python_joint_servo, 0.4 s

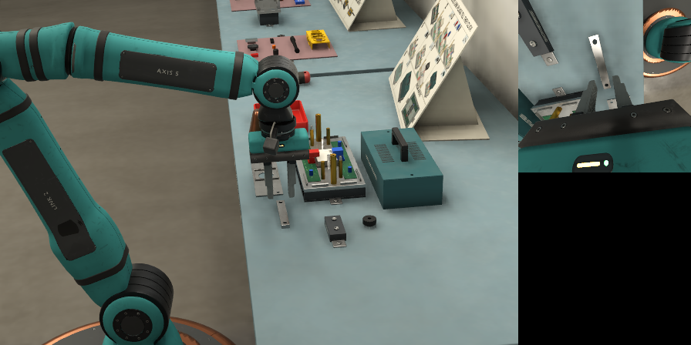R joints 25 -28 130 0 78 -94, 341 -132 43, 0 0 -100, -93 36 0, 30. Base. Camera -268 -1447 782, 36 83 -43, 91 -42 -5
arm.servo_j([0.439, -0.482, 2.265, -0.002, 1.361, -1.642])
arm.gripper.move(0.030)
base.move(0.000, 0.000, 0.000)

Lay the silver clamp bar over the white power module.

arm.servo_j([0.440, -0.477, 2.301, -0.002, 1.320, -1.642])
